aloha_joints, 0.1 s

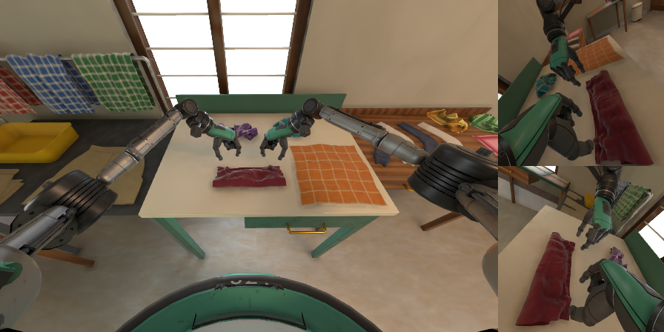R joints 68 32 -75 67 103 -62 -47, 537 -88 923, -16 4 -99, 30 95 -1, 31, tips 15 15 124, 15 79 126, 6 44 74, -10 40 66, -21 39 59. L joints 53 25 -47 69 82 -74 -45, 534 77 927, -15 -5 -99, -30 95 -1, 32, tips 15 -15 125, 15 -79 125, 6 -44 74, -10 -41 66, -21 -39 60. Torso joints 340. Base. Head 0 48. Camera 96 0 1393, 64 0 -77, 0 -100 0
[0.920, 0.444, -0.828, 1.207, 1.423, -1.297, -0.777, 0.33, 0.015, -0.015, 0.125, 0.015, -0.079, 0.125, 0.006, -0.044, 0.074, -0.010, -0.041, 0.066, -0.021, -0.039, 0.060, 1.181, 0.567, -1.302, 1.172, 1.800, -1.089, -0.812, 0.32, 0.015, 0.015, 0.124, 0.015, 0.079, 0.126, 0.006, 0.044, 0.074, -0.010, 0.040, 0.066, -0.021, 0.039, 0.059, 0.340, 0.000, 0.000, 0.000, 0.001, 0.839]

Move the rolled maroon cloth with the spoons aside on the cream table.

[0.873, 0.508, -0.830, 1.353, 1.383, -1.222, -0.549, 0.39, 0.015, -0.009, 0.125, 0.015, -0.084, 0.125, 0.006, -0.044, 0.074, -0.010, -0.041, 0.066, -0.021, -0.039, 0.060, 1.169, 0.647, -1.309, 1.309, 1.751, -0.998, -0.591, 0.39, 0.015, 0.009, 0.124, 0.015, 0.085, 0.126, 0.006, 0.044, 0.074, -0.010, 0.040, 0.066, -0.021, 0.039, 0.059, 0.340, 0.000, 0.000, 0.000, 0.001, 0.839]
